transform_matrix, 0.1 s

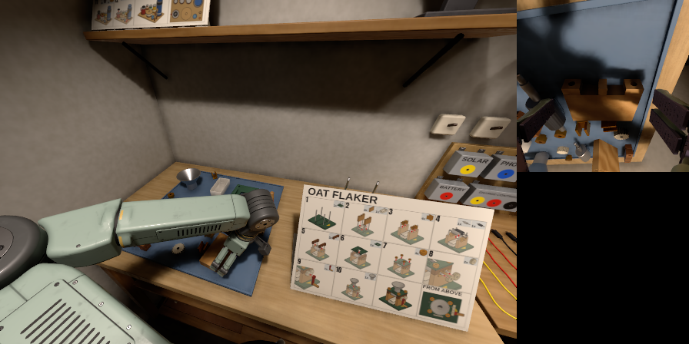R 553 95 51, 16 38 -91, -92 40 0, 120. Base. Camera 245 1 552, 83 1 -56, 1 -100 0
matrix: -0.362 -0.918 0.164 0.553 -0.834 0.397 0.383 0.095 -0.417 0.002 -0.909 0.051; gripper: 0.120
base: 0.000 0.000 0.000

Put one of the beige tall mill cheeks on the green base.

matrix: -0.362 -0.917 0.166 0.556 -0.834 0.398 0.382 0.104 -0.417 0.000 -0.909 0.029
